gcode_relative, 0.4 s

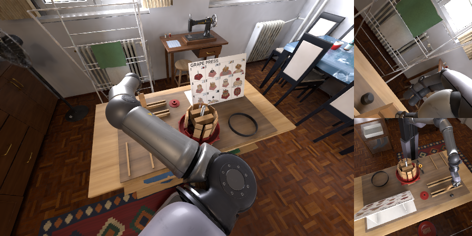R 685 -311 171, 7 -14 -99, 87 -47 13, 18, tips 13 24 105, 19 55 105, 6 55 105, -8 33 56. Base. Head -46 53. Camera 104 -54 685, 42 -43 -80, -72 -70 0

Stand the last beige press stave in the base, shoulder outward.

G91 G1 X-0.2 Y-3.2 Z-17.0 A0.4 B-0.3 C0.5 S18.5
